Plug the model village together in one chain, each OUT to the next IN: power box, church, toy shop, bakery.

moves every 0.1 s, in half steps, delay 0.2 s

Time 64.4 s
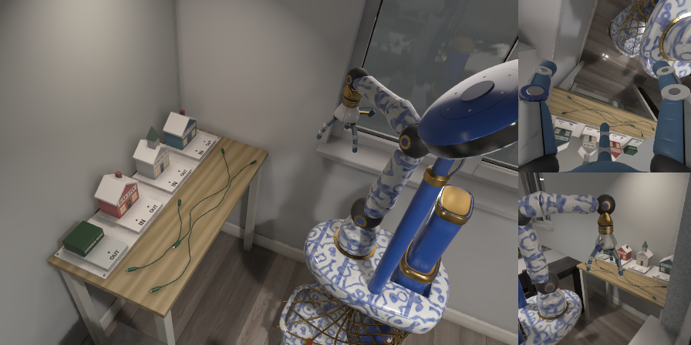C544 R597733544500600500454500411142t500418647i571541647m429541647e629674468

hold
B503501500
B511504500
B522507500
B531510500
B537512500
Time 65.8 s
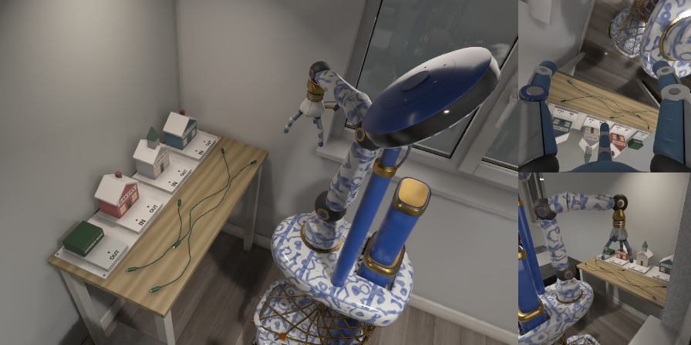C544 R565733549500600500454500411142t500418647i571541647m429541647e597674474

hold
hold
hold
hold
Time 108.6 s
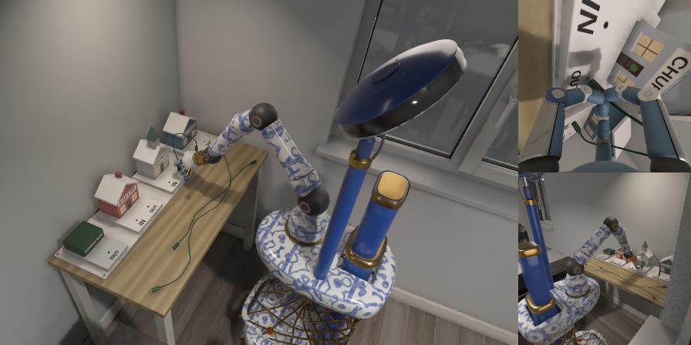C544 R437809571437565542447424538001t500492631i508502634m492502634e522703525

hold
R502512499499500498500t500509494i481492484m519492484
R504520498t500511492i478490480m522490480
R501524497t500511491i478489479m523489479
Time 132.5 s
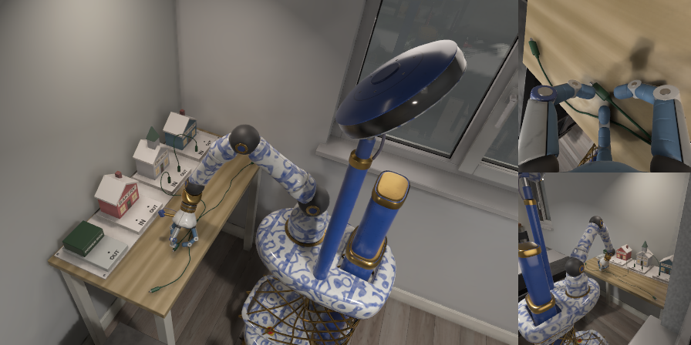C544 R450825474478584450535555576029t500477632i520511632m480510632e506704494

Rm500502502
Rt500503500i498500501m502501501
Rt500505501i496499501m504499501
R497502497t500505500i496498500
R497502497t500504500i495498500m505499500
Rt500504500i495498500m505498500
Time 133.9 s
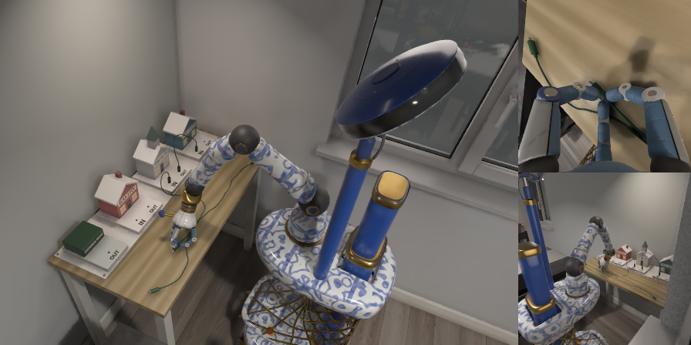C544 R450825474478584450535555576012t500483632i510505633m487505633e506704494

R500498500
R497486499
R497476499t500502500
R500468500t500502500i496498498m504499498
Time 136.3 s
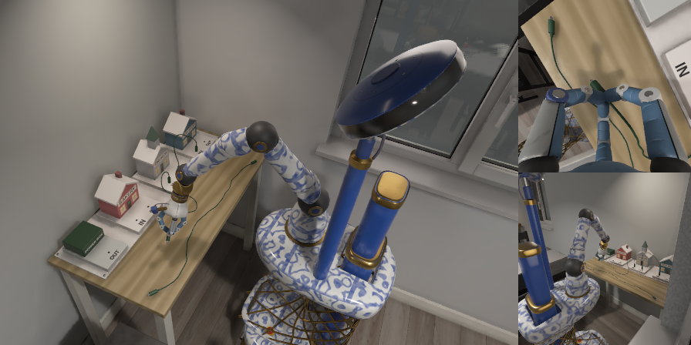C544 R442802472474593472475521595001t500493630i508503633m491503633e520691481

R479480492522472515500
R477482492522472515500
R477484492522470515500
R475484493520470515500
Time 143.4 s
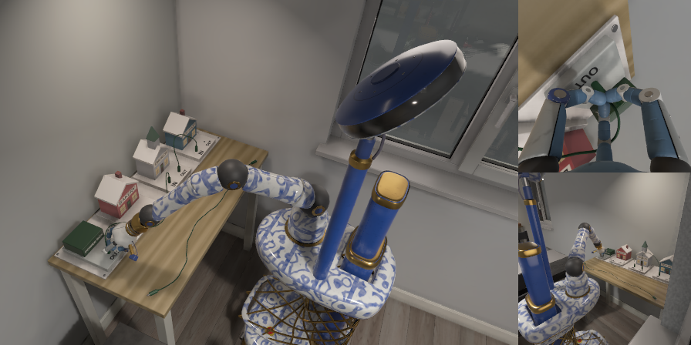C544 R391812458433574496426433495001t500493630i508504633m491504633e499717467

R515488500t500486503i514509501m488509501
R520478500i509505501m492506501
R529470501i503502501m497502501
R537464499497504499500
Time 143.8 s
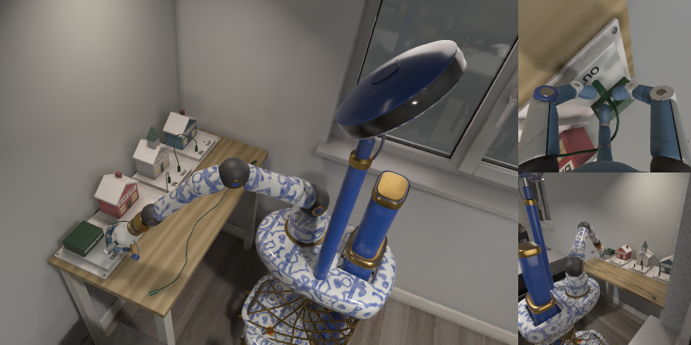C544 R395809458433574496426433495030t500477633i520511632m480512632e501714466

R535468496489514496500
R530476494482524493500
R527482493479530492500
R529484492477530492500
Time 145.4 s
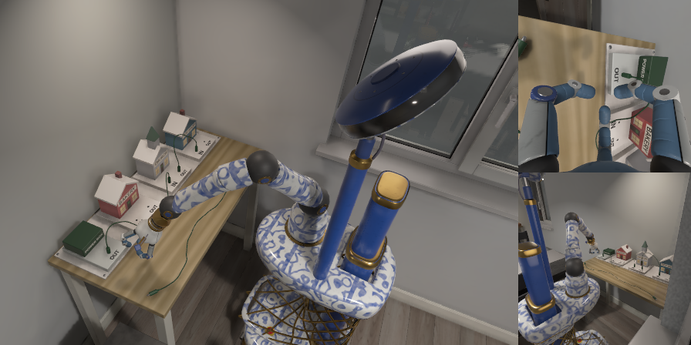C544 R422797448447585496448472581031t500477633i520512633m480512633e521697454

R528500484477530492500
R527502482479530492500
R526504480479528492500
R527504482477528492500
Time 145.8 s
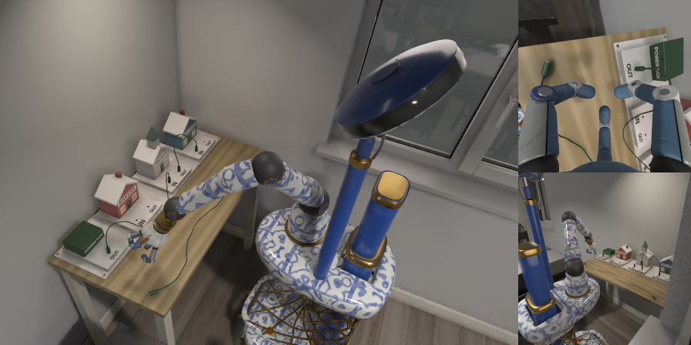C544 R427797445451587493464487593031t500477633i520512633m480512633e524695452

R525504483477528492500
R524506481477528492500
R524508481479528492500
R524510481479528492500
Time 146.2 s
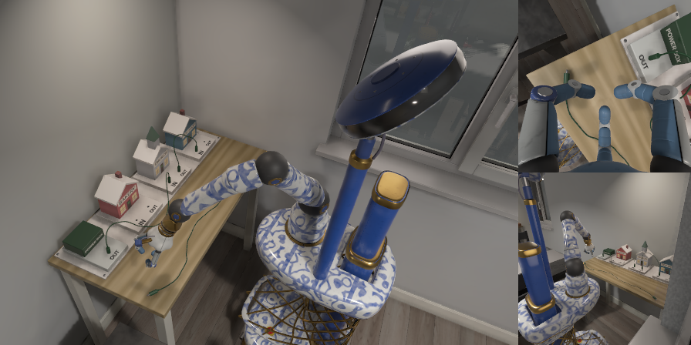C544 R433799440454588488488507599031t500477633i520512633m480512633e526694451

R523512482477530492500
R520512480477530492500
R520512480477528492500
R520514480477528492500
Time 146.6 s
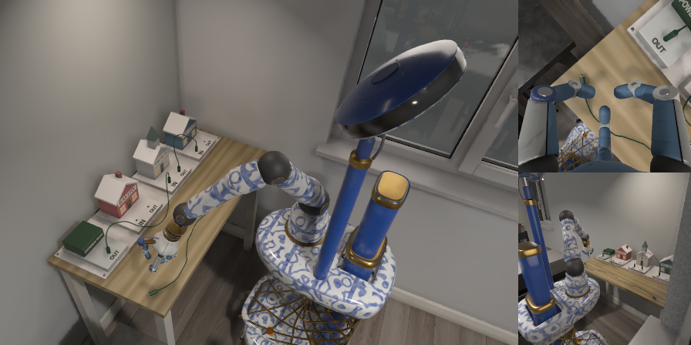C544 R438801436456588484508522597031t500477633i520512633m480512633e528693451

R516516482477528492500
R514518483477528492500
R513518484479528492500
R511520484479530492500
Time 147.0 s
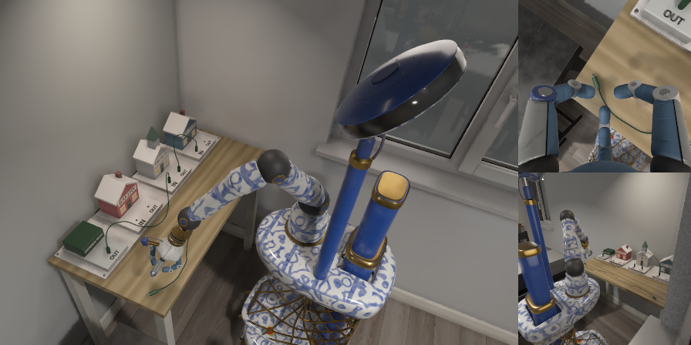C544 R441804432456587478530537588031t500477633i520512633m480512633e527693452

R510522483477530492500
R507522486477528492500
R503524488477528492500e477508518
R500526489478528494500e477512517
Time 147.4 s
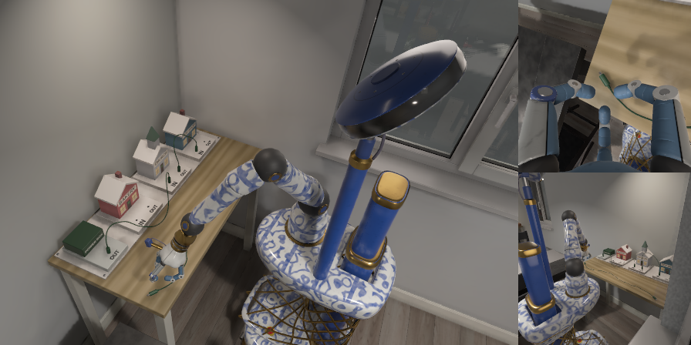C544 R444809428456586474551547572031t500477633i520512633m480512633e524694455

R498524490480524494500
R496518495482520495500
R496512495488516497500
R497510497490512498500
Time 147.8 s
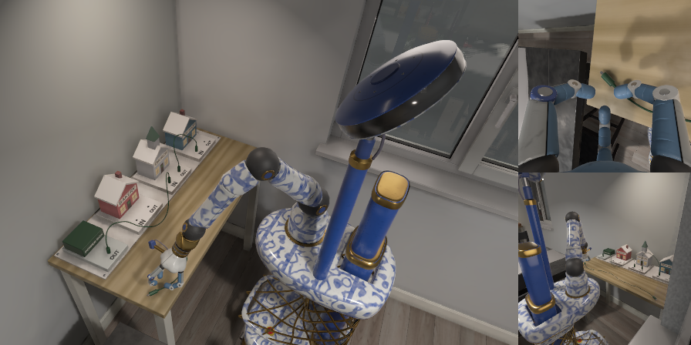C544 R443815426455584470566554552031t500477633i520512633m480512633e519696457

hold
hold
hold
R493516499
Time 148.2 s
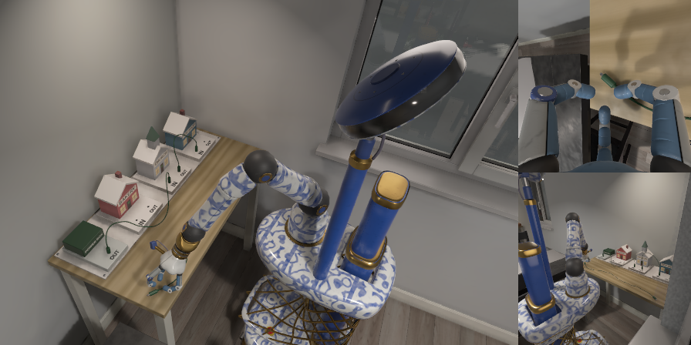C544 R443815426455583469568555547031t500477633i520512633m480512633e518697456

R485534500500502500500
R485540500
R489534500
R494528501
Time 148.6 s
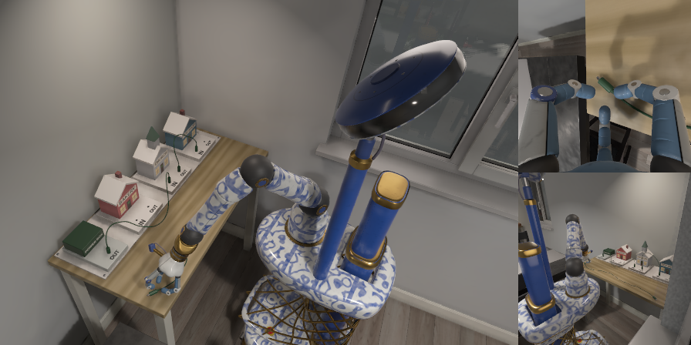C544 R440821426454583469569555547031t500477633i520512633m480512633e515702453

R496518500
R500508500
hold
R500502500m500501500
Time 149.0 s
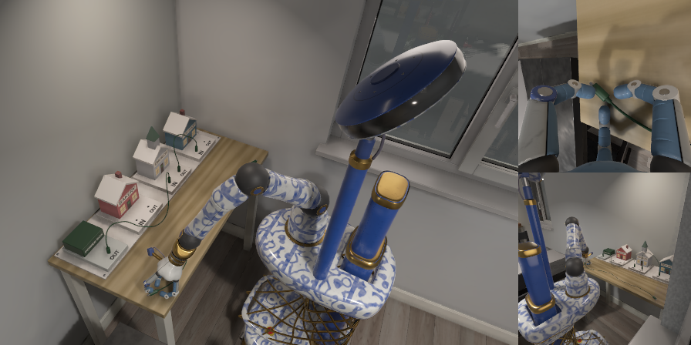C544 R440825426454583469569555547030t500477633i520511633m480510632e513705451

hold
Rt500504499i497499500m503500500
R499504498t500506499i495498500m504499500
Rt500505500
R499504498t500504500i496498500m504499500
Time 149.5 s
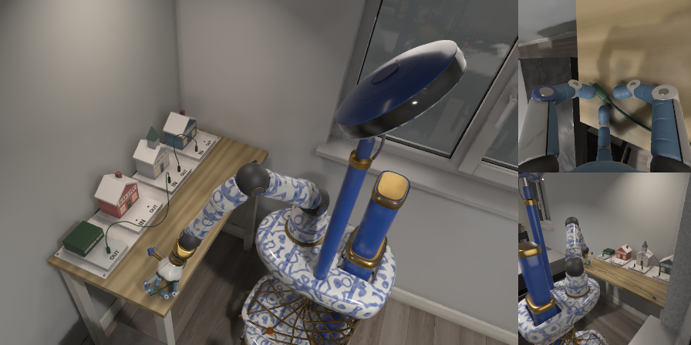C544 R440826426454583469569555547023t500481632i517509632m482509632e513706451

Rt500503500i496498500m504499500
Rt500503500i496498500m504499501
R498506501t500499500i495498500m504499501
Ri495498500m504498500
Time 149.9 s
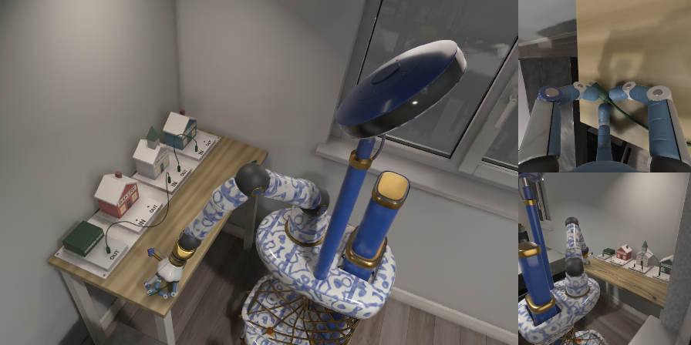C544 R440826425454583469569555547016t500484632i513507633m485508632e513706450

R500508500i495498500m504498500
Ri500501500m505499500
R500508500t500502500i498500499m502500499
Rt500504498i495499496m504500497
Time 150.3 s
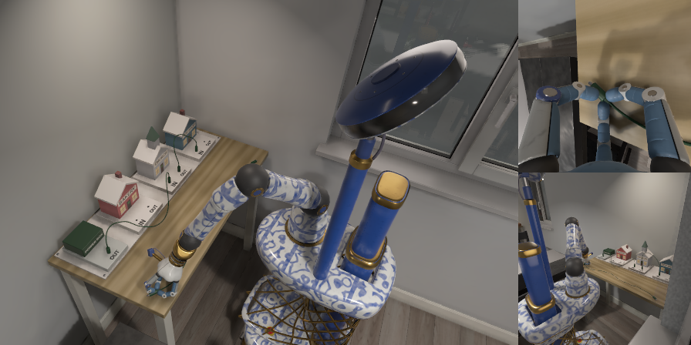C544 R440826425454583469569555547012t500482632i510505633m488505633e513706450

R498508501
R498498501t500503499
R498488501
R498476501i497498499m503499499
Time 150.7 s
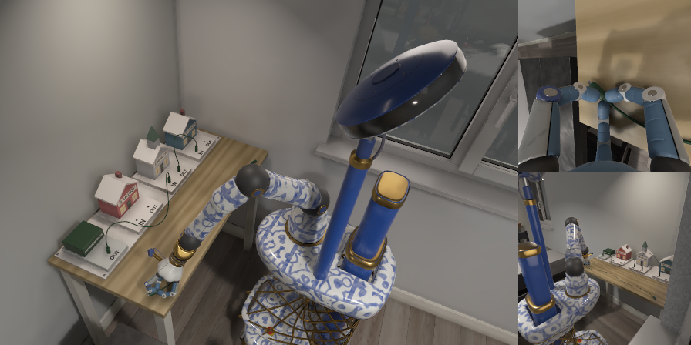C544 R440826425454583469569555547008t500485630i508505631m490505631e513706450

R502468499t500502500i495497498m505498498
R500464500i495497497m505498497
R500466500t500503499i493497496m506498496
R500478500t500504499i492497495m507497496
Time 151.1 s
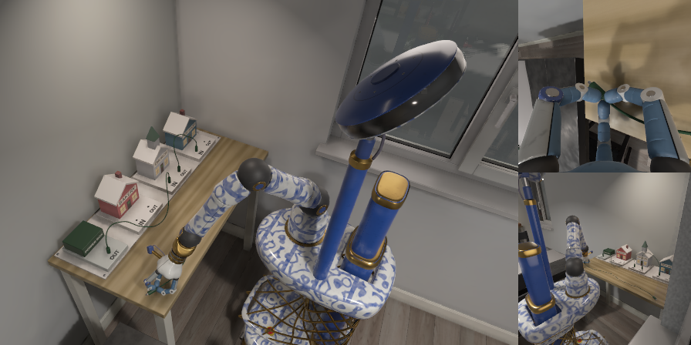C544 R439819425454583469569555547006t500487631i508503632m490504631e515701454

Rt500504498m508497495
Rt500504499i491496494m509496495
Rt500503499i490496493m510496494
R501498502502500499500t500503499i489496493m511496494
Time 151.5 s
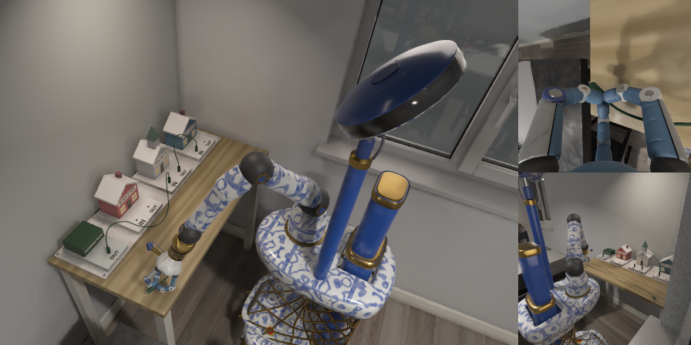C544 R439817425454583469569555547002t500490629i508502632m490503631e516700457

R500490504507494501500t500504498i487496492m512496492
R498482512512486503500t500505498i487495491m513496492
R498474516518478505500t500506497i486495490m514495491
R497470523522474506500i485494488m515495489
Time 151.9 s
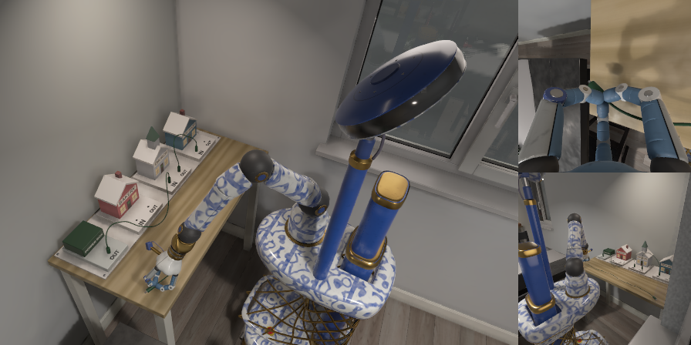C544 R439815426455584471566554553002t500491630i508502633m491502632e516698459

R498468525524472505500t500507496i484494488m515494489
R497470529527472506500
R497474534527472506500
R495476535525472507500
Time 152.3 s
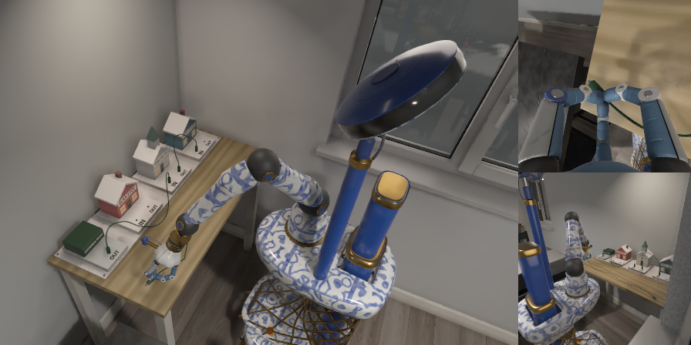C544 R438808433456587477548544576001t500491630i508502633m491502633e522695455

R494476535524472505500m516494488
R494478537524472505500
R495480539525472507500
R496482541525474507500i483493487
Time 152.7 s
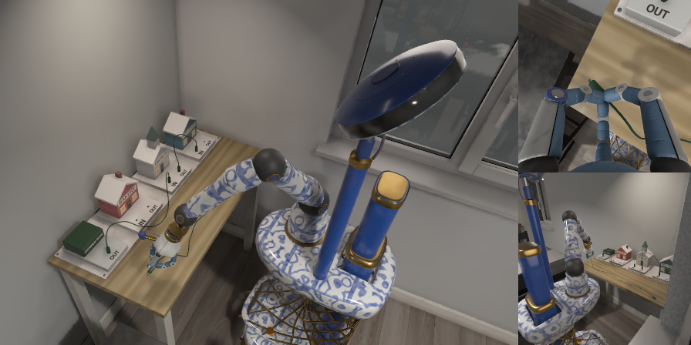C544 R437803441457589484528530591001t500491631i508502633m491502633e525693454

R496482541525474507500
R496484541525472507500
R495486544525472507500t500507495
R493486544525472507500
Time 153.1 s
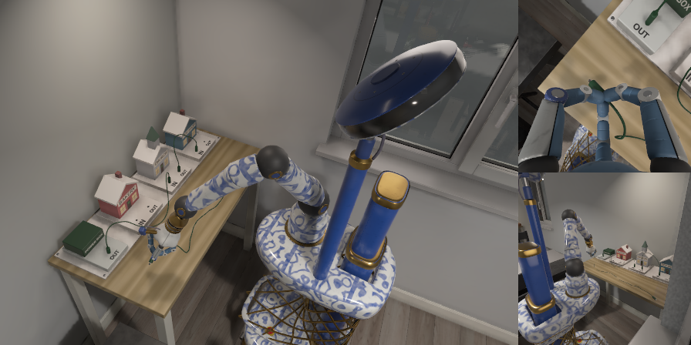C544 R436800449455589490509516598001t500491631i508502633m491502633e527691456

R494486546525472507500
R495486544524474505500
R493488544524474505500
R493490544525472507500
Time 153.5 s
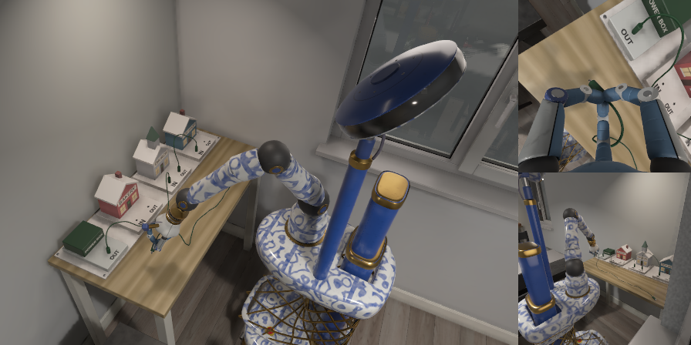C544 R435797459452588496488498599001t500491631i508502633m491502633e527689459

R495490544525472507500
R494490546525474507500
R493492544525472507500
R493494544524472505500
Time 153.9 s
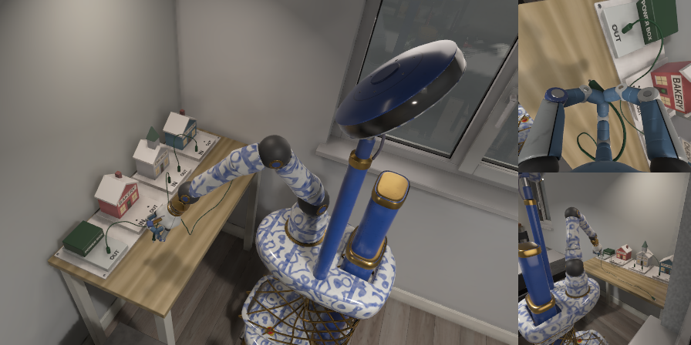C544 R433795469448585502468479592001t500491631i508502633m491502633e528688464

R493494544524472505500
R492494543525472507500
R492494543523472508500
R491494541523472508500
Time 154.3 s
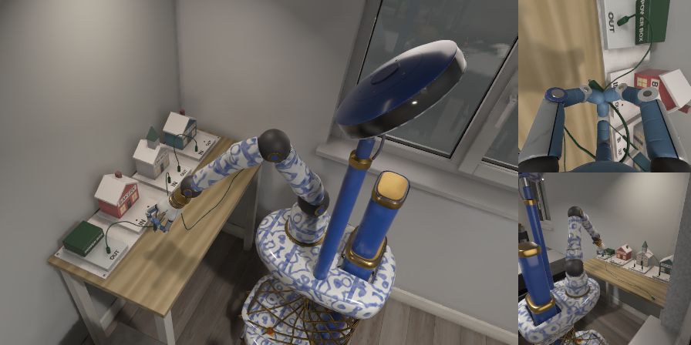C544 R431793478443582505451461578001t500491631i508502633m491502633e527687470

R491496541525472507500
R491498539525472507500
R490500537525474507500
R490500537524474505500
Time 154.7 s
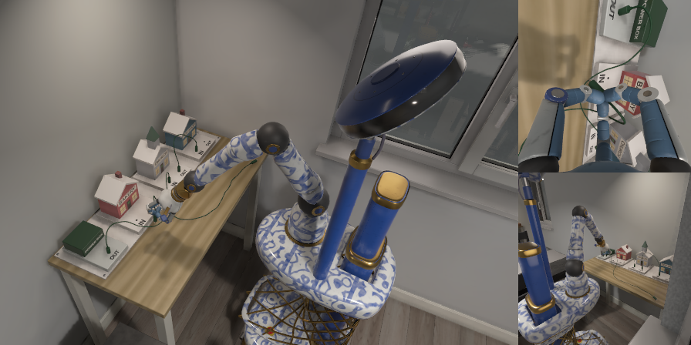C544 R429792488437577507438444554001t500491631i508502633m491502633e526686477

R490502533524472505500
R489502529522472506500
R487504521520476506500
R488504514518480505500
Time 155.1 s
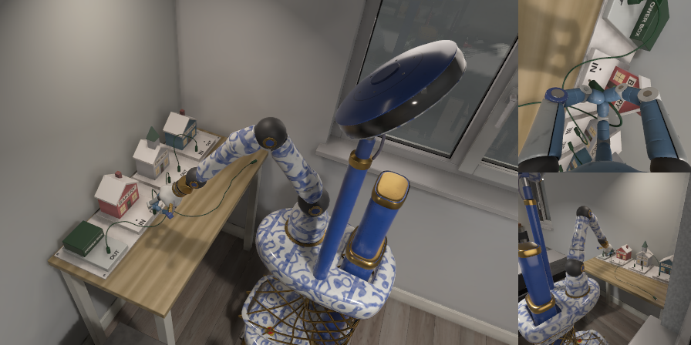C544 R426792495432573507431434530001t500491631i508502633m491502633e525687484

R492504508512484503500
R495502504510488502500
R498500501505494502500
hold
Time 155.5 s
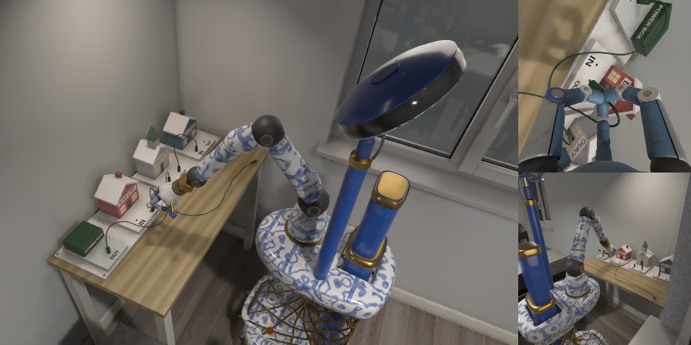C544 R424793496430571506431430517001t500491631i508502633m491502633e523688487

R500500500
hold
R496502500
R481512497502500499500
R463524494504500498500
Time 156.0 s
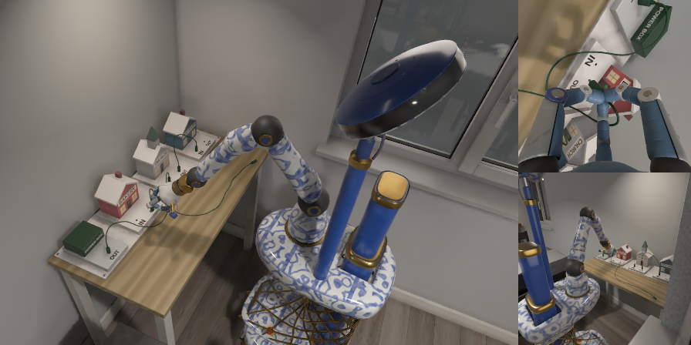C544 R424793496429571506431430516001t500491631i508502633m491502633e523689487

R448534492504500498500
R447538493506500499500
R455536498506500499500
R465530500504500500500
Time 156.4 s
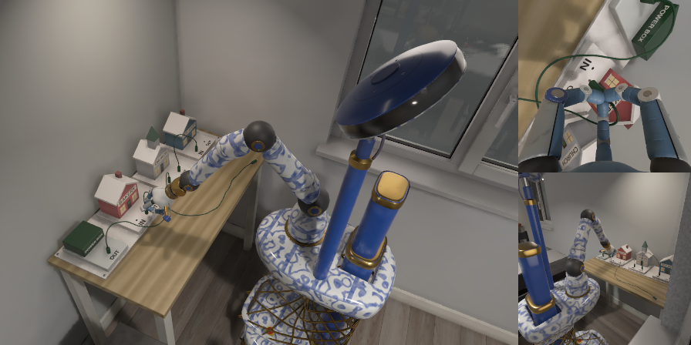C544 R415799495430571508430430514001t500491631i508502633m491502633e513696483

R478522505504500500500
R489516505
R496506502
R498502501
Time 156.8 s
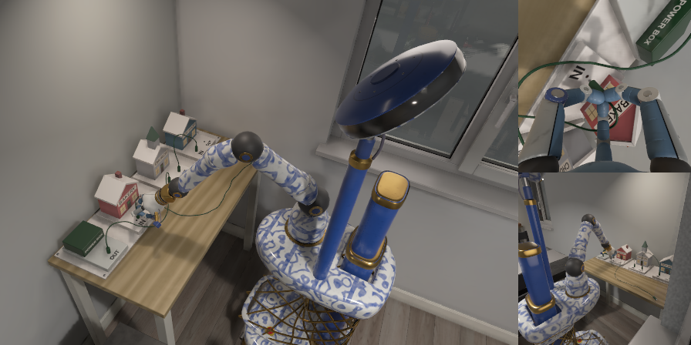C544 R409805495431571510430430512001t500491631i508502633m491502633e508702480

hold
hold
R499506503
R496512506
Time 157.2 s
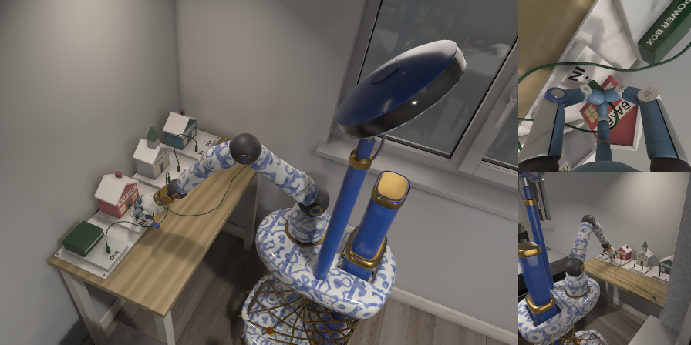C544 R408806495431571510430430512001t500491631i508502633m491502633e507702480

R496510506
R497508503
R497508503
R497508503
